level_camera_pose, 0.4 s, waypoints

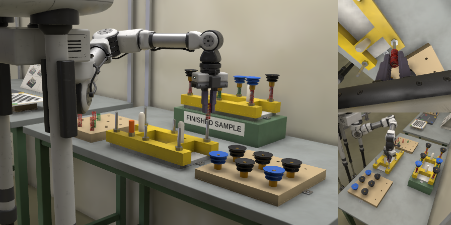R 136 274 1367, 0 100 0, 92 0 39, 16. Base. Camera 407, 0 21 98, 100 -2 0
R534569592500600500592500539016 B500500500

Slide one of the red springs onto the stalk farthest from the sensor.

R534571591500600501592499539000
